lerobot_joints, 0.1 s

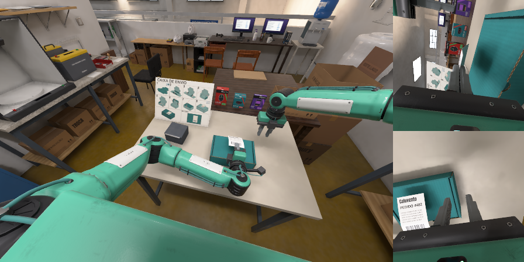R joints 106 32 -124 86 106 -66 46, 658 -209 177, -1 0 -100, 2 -100 0, 30. L joints 56 7 -98 104 -24 -100 5, 563 -83 153, 98 2 -18, -18 0 -98, 0. Torso joints 748. Base. Camera 134 18 679, 67 16 -73, 24 -97 0
{"right_j1.pos": 105.7, "right_j2.pos": 31.6, "right_j3.pos": -123.8, "right_j4.pos": 86.4, "right_j5.pos": 106.5, "right_j6.pos": -66.4, "right_j7.pos": 46.2, "right_grip.pos": 27, "left_j1.pos": 56.2, "left_j2.pos": 7.2, "left_j3.pos": -98.0, "left_j4.pos": 103.5, "left_j5.pos": -24.5, "left_j6.pos": -100.0, "left_j7.pos": 4.6, "left_grip.pos": 0, "t1.pos": 748.1, "forward.pos": 0.0, "left.pos": 0.0, "turn_left.pos": 0.0}

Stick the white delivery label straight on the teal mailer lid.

{"right_j1.pos": 105.7, "right_j2.pos": 31.6, "right_j3.pos": -123.8, "right_j4.pos": 86.4, "right_j5.pos": 106.5, "right_j6.pos": -66.4, "right_j7.pos": 46.2, "right_grip.pos": 27, "left_j1.pos": 55.7, "left_j2.pos": 7.3, "left_j3.pos": -98.2, "left_j4.pos": 102.7, "left_j5.pos": -24.8, "left_j6.pos": -99.3, "left_j7.pos": 5.2, "left_grip.pos": 0, "t1.pos": 748.1, "forward.pos": 0.0, "left.pos": 0.0, "turn_left.pos": 0.0}
